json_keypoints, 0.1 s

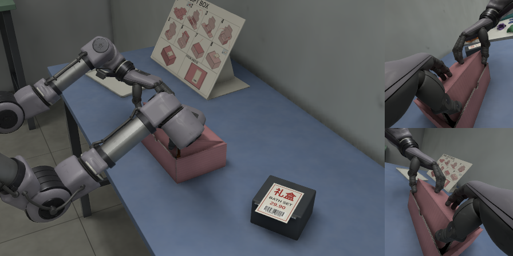R 612 -55 121, 5 46 -88, 71 61 36, 60, tips 17 6 125, 23 80 126, 5 81 125, -13 77 122, -34 74 109. L 612 71 119, 4 -47 -88, -70 61 -36, 60, tips 16 -9 124, 24 -83 126, 5 -85 125, -14 -84 122, -34 -77 109. Base. Camera 120 -956 802, 43 72 -54, 86 -51 0
{"right": {"points": [605.8, -110.5, 227.4, 583.4, -79.0, 107.0, 639.7, -30.6, 135.5], "thumb": [16.6, 6.2, 124.8], "index": [23.5, 80.2, 125.7], "middle": [5.0, 81.3, 125.1], "ring": [-13.4, 76.7, 122.4], "little": [-33.8, 74.4, 109.4]}, "left": {"points": [607.5, 127.3, 224.9, 584.1, 95.1, 104.8, 640.6, 46.0, 133.7], "thumb": [16.3, -8.6, 124.5], "index": [23.8, -83.2, 125.8], "middle": [5.0, -84.6, 125.2], "ring": [-14.1, -83.6, 121.8], "little": [-34.3, -76.7, 109.3]}, "base": [0.0, 0.0, 0.000]}

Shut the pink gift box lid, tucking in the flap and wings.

{"right": {"points": [604.3, -111.5, 227.5, 575.3, -81.8, 107.8, 634.5, -32.5, 133.2], "thumb": [16.3, 6.0, 124.8], "index": [23.5, 81.1, 125.7], "middle": [5.0, 81.8, 125.1], "ring": [-13.3, 76.0, 121.3], "little": [-33.8, 75.4, 109.4]}, "left": {"points": [606.0, 127.5, 226.7, 576.5, 97.4, 107.3, 634.9, 47.5, 132.9], "thumb": [15.8, -8.2, 124.4], "index": [23.7, -83.3, 125.8], "middle": [5.0, -85.0, 125.1], "ring": [-14.1, -85.2, 121.8], "little": [-34.3, -78.3, 109.3]}, "base": [0.0, 0.2, 0.000]}
